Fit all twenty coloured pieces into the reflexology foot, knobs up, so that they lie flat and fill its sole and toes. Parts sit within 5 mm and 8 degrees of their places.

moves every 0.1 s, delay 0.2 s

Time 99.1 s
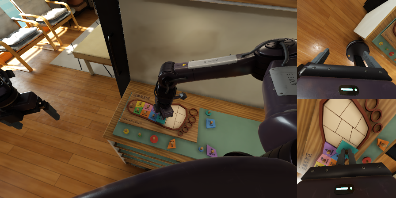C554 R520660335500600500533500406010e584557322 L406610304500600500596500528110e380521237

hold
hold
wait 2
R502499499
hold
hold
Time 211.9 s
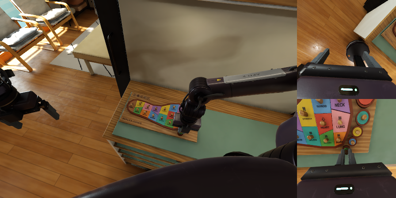C554 R543659315500600500597500476010e607554307 L406609305500600500596500528110e380520238

hold
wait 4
R500500498
hold
hold
hold
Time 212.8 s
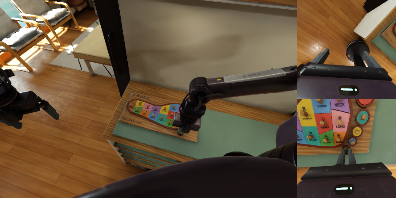C554 R542659315500600500597500476010e607554307 L406609305500600500596500528110e380520238

hold
R500499499
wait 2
R500500500
hold
R500501500
R500502499
R500503499
R501504499
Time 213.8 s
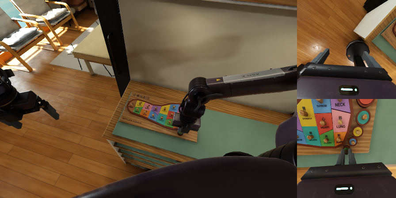C554 R542660316500600500597500476010e607554307 L406609305500600500596500528110e380520238

R501504499
R500503499
R500501499
hold
hold
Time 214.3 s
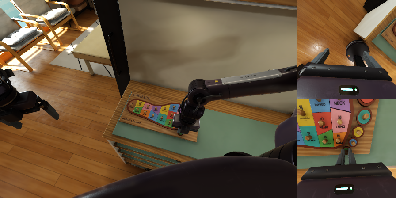C554 R542661316500600500597500476010e606555308 L406609305500600500596500528110e380520238

R500501499
R500502499500500500515
R501502499
hold
hold
R500498499
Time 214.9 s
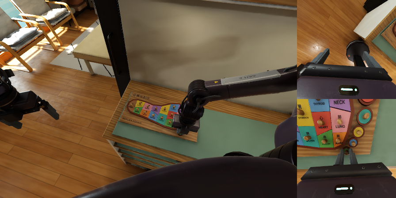C554 R543662315500600500597500476025e606556308 L406609305500600500596500528110e380520238

R500489499
R501479500501500500540
R506470499501500500540
R513466499500500500540
R525469500500500500540
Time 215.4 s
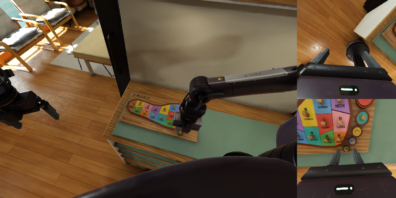C554 R544652315500600501597500476061e610553305 L406609305500600500596500528110e380520237

R536474501500500500540
R543479500499500500527
R544483500
R539487500
R533489501
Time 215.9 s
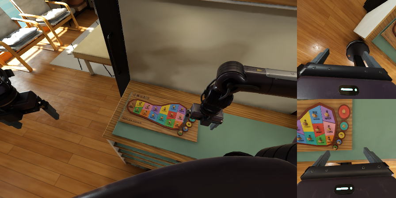C554 R562641316499600500597501476110e624552282 L406609305500600500596500528110e380520238

R523492501
R514494500
R507496499
R502498499
hold
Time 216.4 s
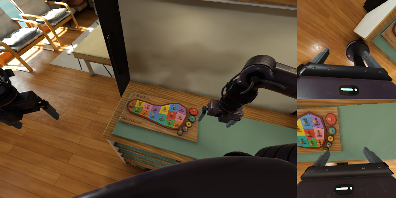C554 R574637317500600500597500476110e628554270 L406609305500600500596500528110e380520238

hold
hold
hold
hold
hold
